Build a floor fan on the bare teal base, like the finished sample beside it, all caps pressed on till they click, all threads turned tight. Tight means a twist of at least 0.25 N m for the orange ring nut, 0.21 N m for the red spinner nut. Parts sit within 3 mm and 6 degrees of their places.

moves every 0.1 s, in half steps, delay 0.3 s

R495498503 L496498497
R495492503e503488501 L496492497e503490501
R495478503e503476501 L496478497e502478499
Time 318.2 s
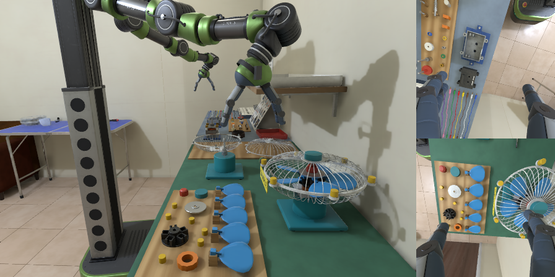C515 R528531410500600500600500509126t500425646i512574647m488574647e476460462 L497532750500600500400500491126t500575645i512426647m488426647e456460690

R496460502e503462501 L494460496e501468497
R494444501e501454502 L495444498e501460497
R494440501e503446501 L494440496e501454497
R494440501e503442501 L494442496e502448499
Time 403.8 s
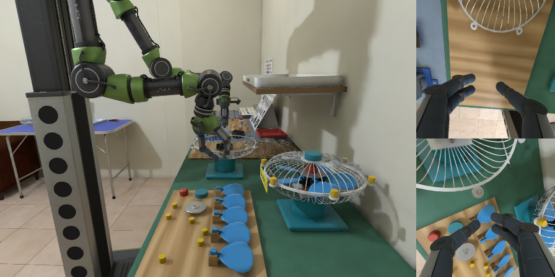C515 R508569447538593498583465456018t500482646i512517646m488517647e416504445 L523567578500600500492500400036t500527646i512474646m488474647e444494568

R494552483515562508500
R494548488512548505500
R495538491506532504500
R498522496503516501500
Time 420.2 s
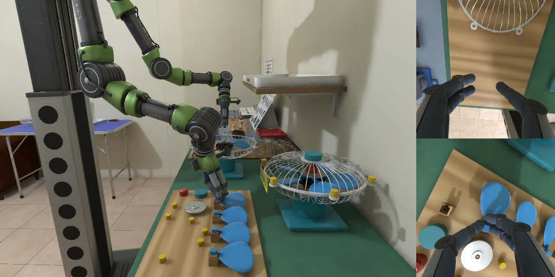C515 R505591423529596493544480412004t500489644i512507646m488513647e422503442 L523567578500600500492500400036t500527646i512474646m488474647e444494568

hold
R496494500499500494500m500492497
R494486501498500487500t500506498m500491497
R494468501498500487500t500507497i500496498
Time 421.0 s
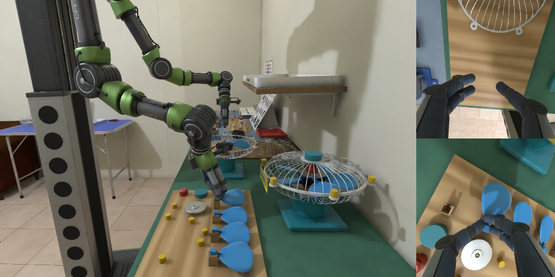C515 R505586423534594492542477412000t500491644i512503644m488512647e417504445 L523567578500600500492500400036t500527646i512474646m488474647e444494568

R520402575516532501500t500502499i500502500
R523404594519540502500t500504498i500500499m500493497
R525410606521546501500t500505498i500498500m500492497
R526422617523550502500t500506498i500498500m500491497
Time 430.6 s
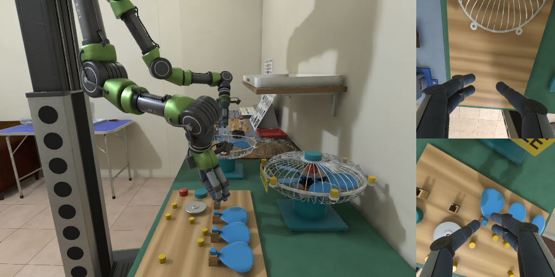C515 R504582404529595493544480412018t500482646i512517647m488517646e425503439 L523567578500600500492500400036t500527646i512474646m488474647e444494568

hold
R498506501
R498518501498500501500
R498526501
R498530501
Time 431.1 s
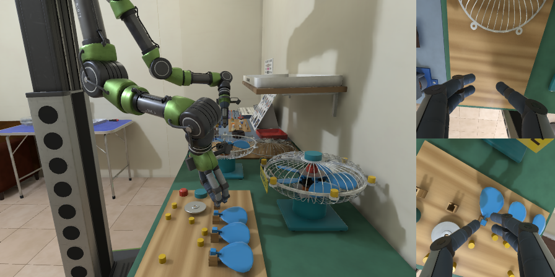C515 R503583404529595493544480412018t500482646i512517647m488517646e425503439 L522567578500600500492500400036t500527646i512474646m488474647e444494568

R497528499
R497528499
R497522499
hold
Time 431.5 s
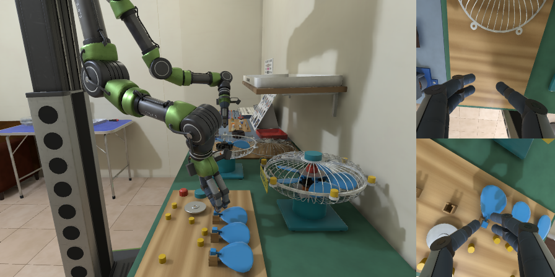C515 R503588404528596492544480413018t500482646i512517647m488517646e427503438 L523567578500600500492500400036t500527646i512474646m488474647e444494568

hold
hold
Rt500505500i500495500m500495500
hold
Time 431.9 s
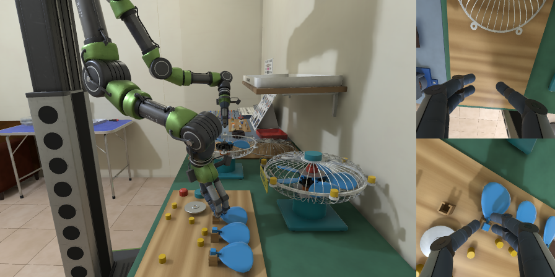C515 R503591404528596492544480413018t500482646i512517647m488517646e428503437 L523567578500600500492500400036t500527646i512474646m488474647e444494568

Rt500506500i500495500
Rt500501500i500495500m500495500
Ri500495500m500495500
Rt500499499i500495500m500500499
Ri500494499m500501499
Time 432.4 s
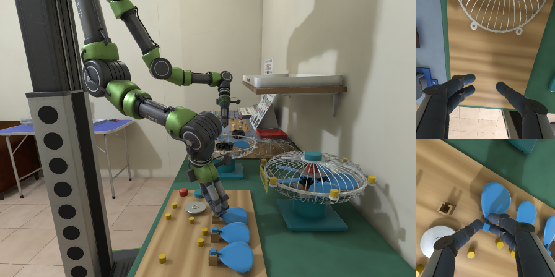C515 R503591404528596492544480413009t500486646i512511647m488513647e428503437 L522567578500600500492500400036t500527646i512474646m488474647e444494568

Rt500505499i500498499m500497499
Rt500509497i500495497m500493498
Rt500512496i500493496m500491497
Rt500507497i500495497m500493497
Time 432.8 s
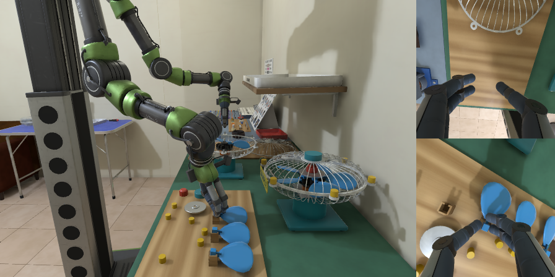C515 R504591404529596492544480413008t500485645i512508647m488512646e428503437 L523567578500600500492500400036t500527646i512474646m488474647e444494568

Ri500494497m500492497
Rt500507497m500491497
Rt500508497i500493497m500490497
hold
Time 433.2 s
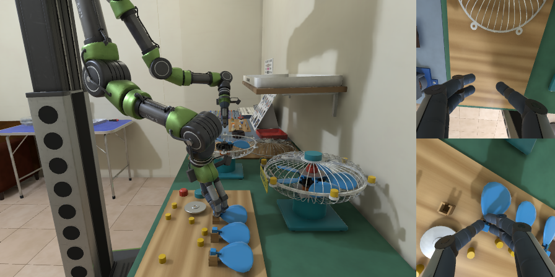C515 R504591404529596492544480413004t500489644i512508646m488512647e428503437 L523567578500600500492500400036t500527646i512474646m488474647e444494568

hold
R497494499501500493500m500490496
R496486500500500487500
R496468500500500487500
R496450505500502491500
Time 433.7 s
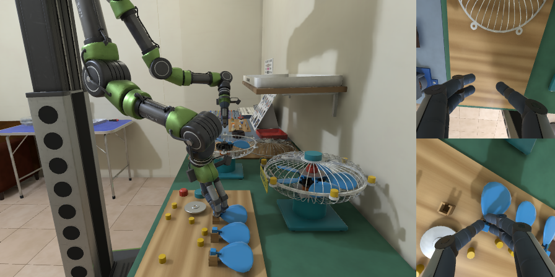C515 R503591404529595492544479412003t500489644i512508646m488512647e427503437 L523567578500600500492500400036t500527646i512474646m488474647e444494568

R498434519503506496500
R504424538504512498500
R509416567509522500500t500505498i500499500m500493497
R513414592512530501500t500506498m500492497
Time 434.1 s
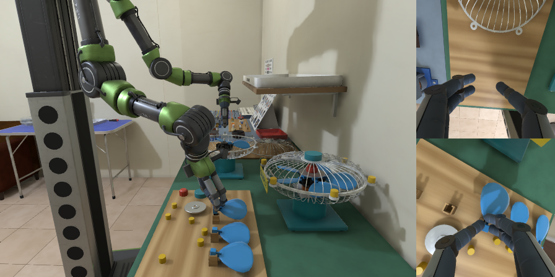C515 R503583405535593492541477412000t500490644i512503644m488512647e422503441 L522567578500600500492500400036t500527646i512474646m488474647e444494568

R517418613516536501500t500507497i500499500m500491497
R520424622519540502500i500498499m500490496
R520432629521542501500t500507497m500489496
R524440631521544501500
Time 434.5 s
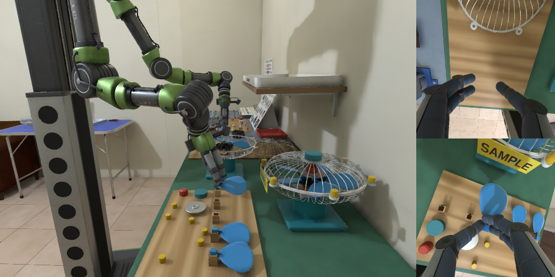C515 R505569419533594492526482405000t500491644i512502644m488512647e415504446 L523567578500600500492500400036t500527646i512474646m488474647e444494568

R527450637519544502500
R529458638519546502500
R530466639518546500500
R531478641520546499500
